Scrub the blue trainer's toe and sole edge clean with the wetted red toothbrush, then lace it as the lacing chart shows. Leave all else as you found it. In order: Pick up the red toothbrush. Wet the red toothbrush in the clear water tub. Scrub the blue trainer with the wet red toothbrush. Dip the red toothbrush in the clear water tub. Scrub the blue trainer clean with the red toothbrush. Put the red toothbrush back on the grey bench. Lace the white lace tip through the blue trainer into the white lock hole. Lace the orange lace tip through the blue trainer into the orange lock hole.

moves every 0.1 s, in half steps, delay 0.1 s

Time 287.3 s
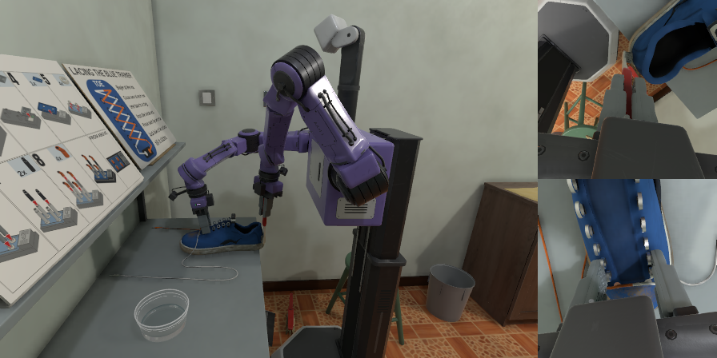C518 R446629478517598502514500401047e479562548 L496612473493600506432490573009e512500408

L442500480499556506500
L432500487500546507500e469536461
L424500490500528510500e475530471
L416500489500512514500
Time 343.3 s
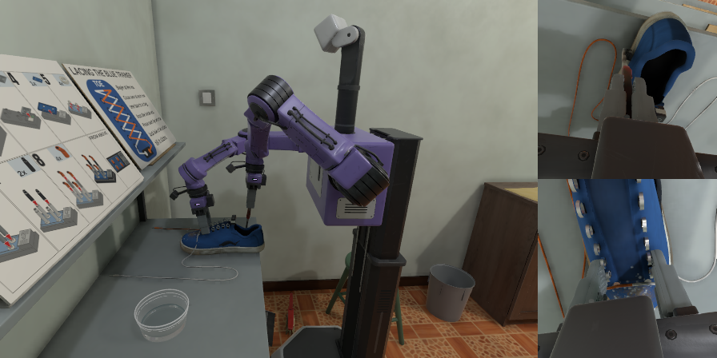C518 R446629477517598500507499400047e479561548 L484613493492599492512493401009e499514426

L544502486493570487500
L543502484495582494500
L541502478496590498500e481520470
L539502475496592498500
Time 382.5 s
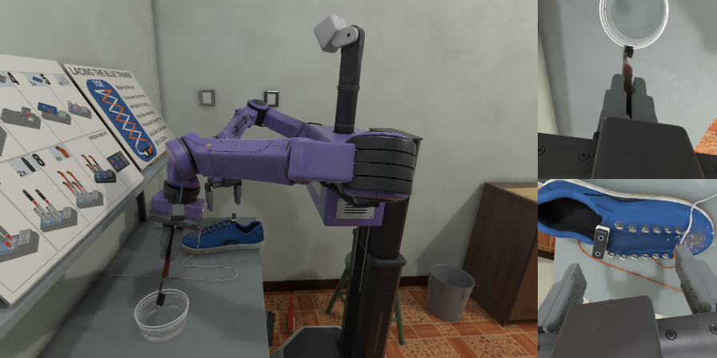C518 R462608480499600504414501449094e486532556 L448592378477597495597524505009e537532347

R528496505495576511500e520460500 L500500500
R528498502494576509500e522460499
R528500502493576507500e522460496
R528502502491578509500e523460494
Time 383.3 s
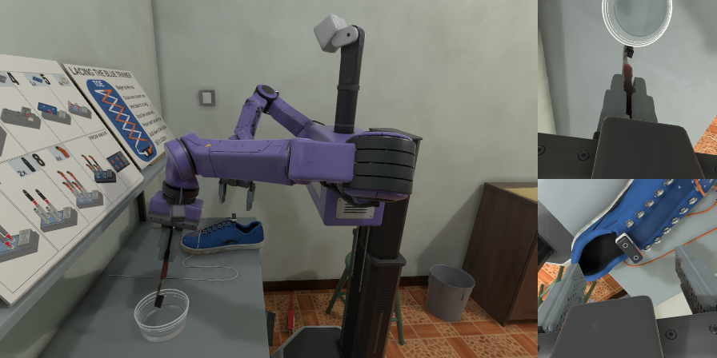C518 R472608481490599501408490538094e493518555 L447592378476597495597524507009e537532347

R530508503488578504500e524464485
R528510505488578501500
R528510505488576501500
R530512503488576501500
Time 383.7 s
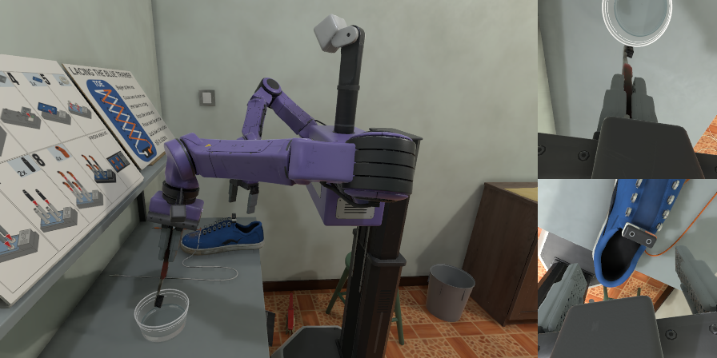C518 R477609482487599499435492576094e498511553 L447592378476597495597524507009e537532347

R530512503487576502500e529466475
R528512502487574502500
R520510503490552500500
hold
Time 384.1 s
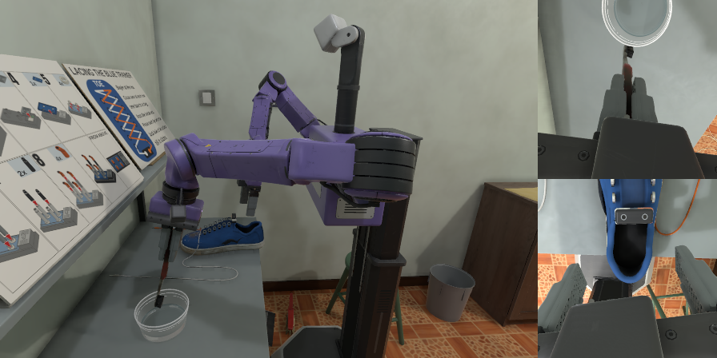C518 R482611482486599498475498597094e503505548 L448592378476597495597524507009e537532347

hold
R500500500
R500500500500500500500
hold
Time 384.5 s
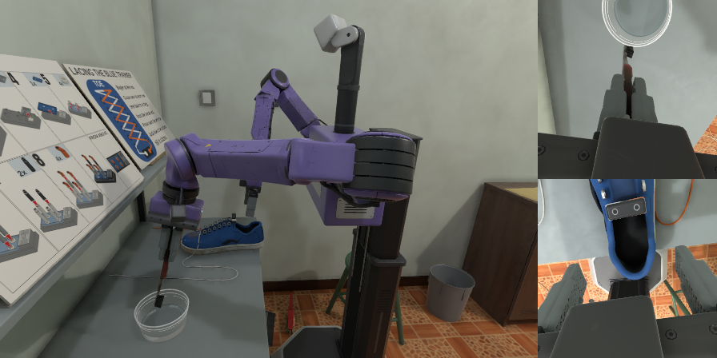C518 R483612482486599498487501599094e504504547 L447592378476597495597524507009e537532347

hold
hold
R497540500500500507500 L490524527
R496578498499502513500e481506430 L479548550501500502500
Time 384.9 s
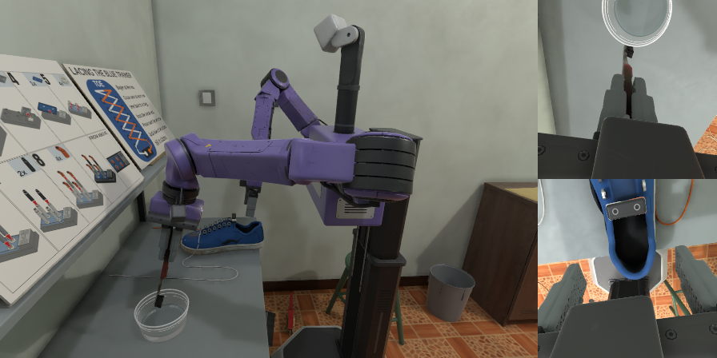C518 R483612482486599498487501599094e504504547 L448592378476597495597524507009e537532347

R496596498499502516500e479510409 L473568561
R496588498498500514500 L474572553
R497576500498500511500 L482568537
R500568500498500511500 L492564520
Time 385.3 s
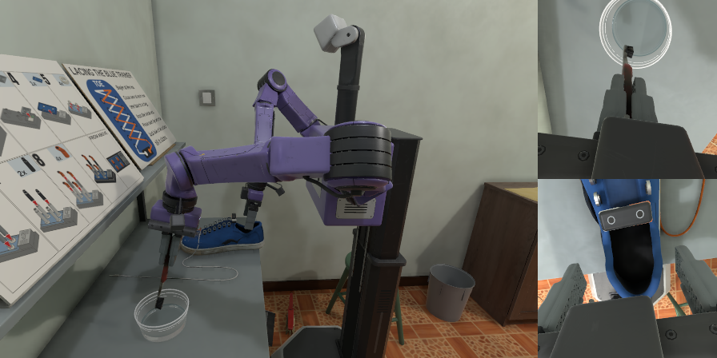C518 R482625482478598498488500599094e501505534 L444601386476597495597524507009e529529351

R500564500498500511500 L497562507
R500558500497498510500 L496558501501500502500e484520499
R499540498 L487540499
R498522501500500503460 L483518500
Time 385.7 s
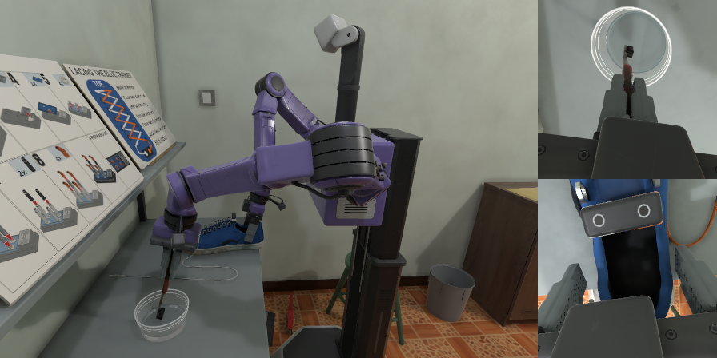C518 R482637482472596497488500599094e499509521 L443612388476597495597525507009e525531352

R500506500500500503460 L502506503
R502502499498500501460 L527506503
R500502500500500500490 L522504499
R500502500500500500490 L502496499
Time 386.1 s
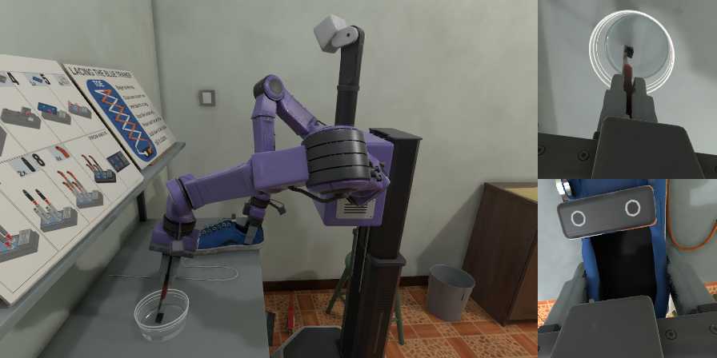C518 R482639482471596496488500599073e498510519 L442615389475597496597525507009e524532352

R500502500500500500490 L490468500
L491440501
R500506500 L498414501e522478499
R500510500 L506404505500496500500e524476500
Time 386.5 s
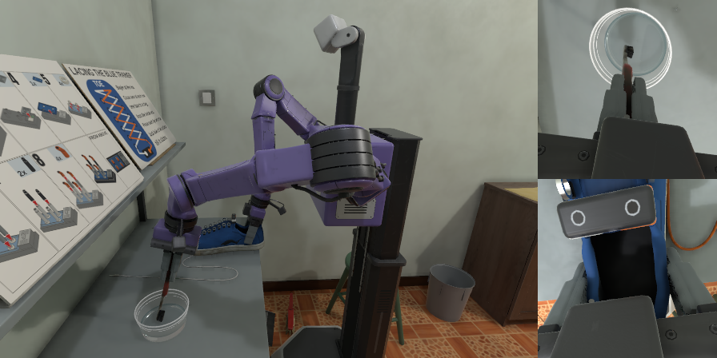C518 R482639482471596496488500599073e498510519 L442611389475597496597525507009e525530352

R500512500500498497500 L513400532506478495500e515460514
R502516499501498494500 L519404565514458492500e502442533
L523424587519440489500e491432549
L527450596522428486500e484434556
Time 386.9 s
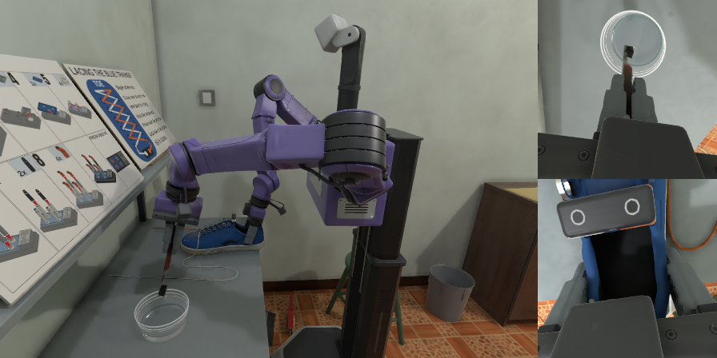C518 R482639482471595496488500599073e498510520 L445594393476597496595524518009e528524354

L530488597523420484500e476442559
L530516597524412483500e471448563
L531534598523408481500e466454566
L531542598520406480500e464460570
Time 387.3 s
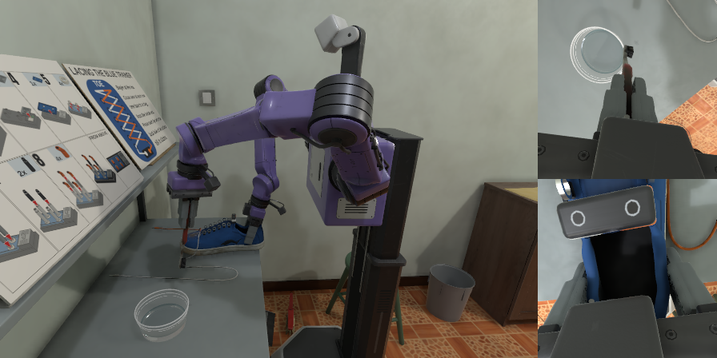C518 R482639482471596496488500599073e498510519 L450589409485599500579512560009e525514363

L534544599518406477500
L534544599515406477500
L535544600515408477500
L536546605513410476500
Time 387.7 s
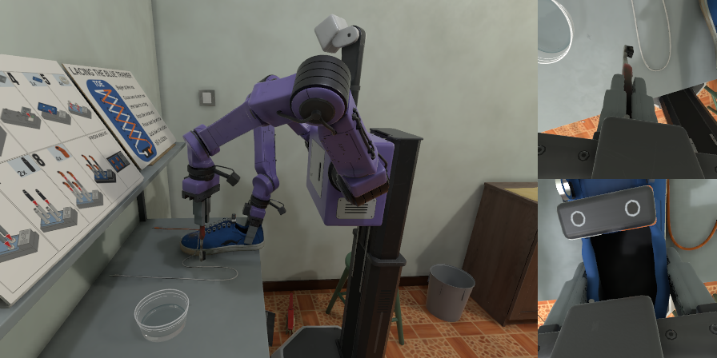C518 R482639482471596496488500599073e498510519 L456596426495600505537497593009e519507376

L539548612509418479500e461486587
L540548611506430481500
L529536582505454487500
L517520544
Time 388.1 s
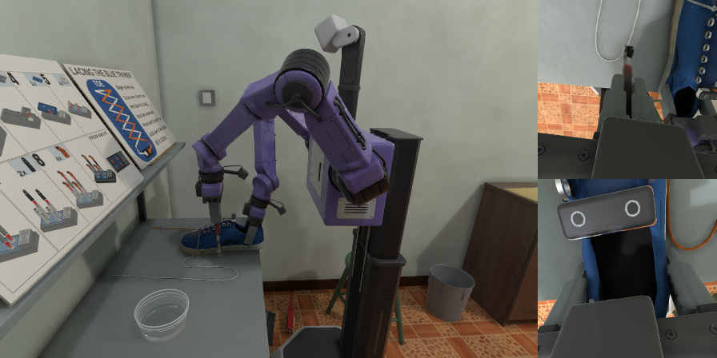C518 R482639482471596496488500599073e498510519 L462603444504599510488490599009e513503391

hold
hold
hold
hold
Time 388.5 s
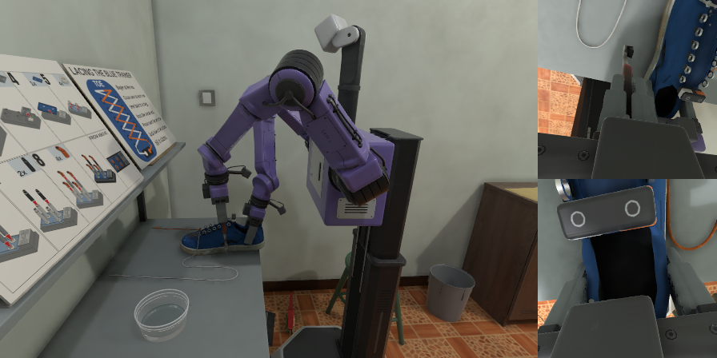C518 R482639482471596496488500599073e498510519 L465605450506599513478489597009e511503395

L497502500
hold
L494504499
hold
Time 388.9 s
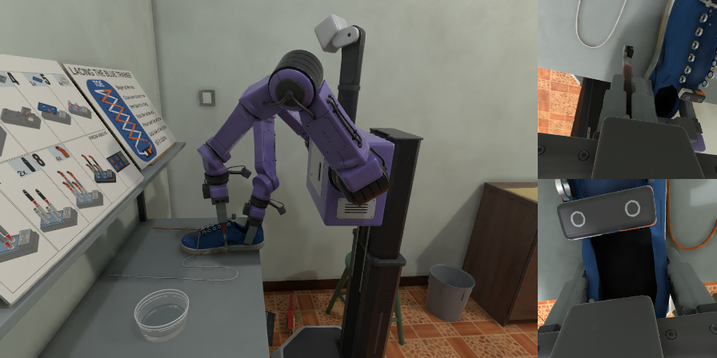C518 R482639482471596496488500599073e498510519 L465606450506599513478489597009e511503395

hold
hold
hold
L502510513499500496500
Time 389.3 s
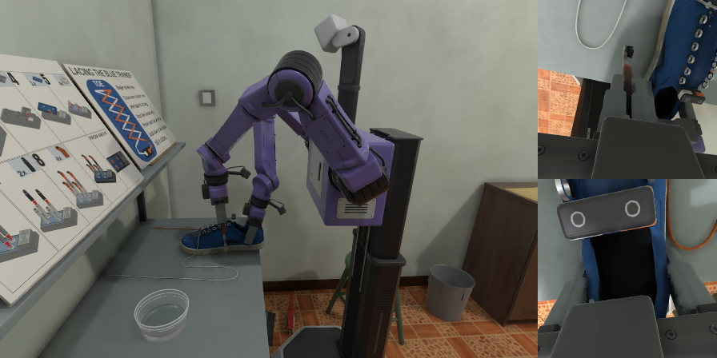C518 R482639482471596497488500599073e498510519 L464606450506599513478489597009e511503395

L508518529500500490500
L512526541501502487500
L513530545502502486500
L514530547503502488500
